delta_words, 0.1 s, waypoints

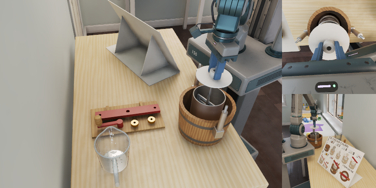R 232 456 622, -1 100 0, -21 0 98, 30. Base. Camera 724, 0 66 75, 100 0 0

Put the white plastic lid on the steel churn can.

R down 6 ccw 1 close 10 B500500500
